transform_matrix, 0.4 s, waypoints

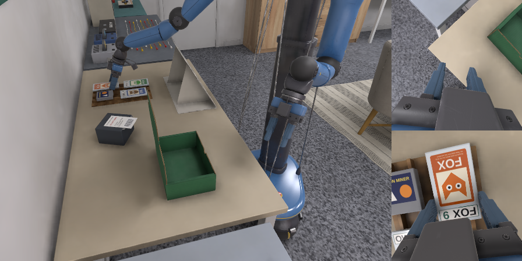R 449 -735 839, 33 -23 -91, -58 -82 0, 79. L 519 232 972, 51 0 -86, 2 -100 0, 42. Base. Camera 1183 480 1492, -62 -53 -58, -64 76 -1
right matrix: 0.746 -0.577 0.332 0.449 -0.529 -0.816 -0.231 -0.735 0.404 -0.004 -0.915 0.839; gripper: 0.079
left matrix: 0.861 0.016 0.508 0.519 0.016 -1.000 0.005 0.232 0.508 0.004 -0.861 0.972; gripper: 0.042
base: 0.000 0.000 0.000

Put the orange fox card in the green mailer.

right matrix: 0.746 -0.577 0.333 0.486 -0.528 -0.817 -0.232 -0.715 0.406 -0.002 -0.914 0.903; gripper: 0.075
left matrix: 0.861 0.016 0.508 0.519 0.016 -1.000 0.004 0.232 0.508 0.004 -0.861 0.972
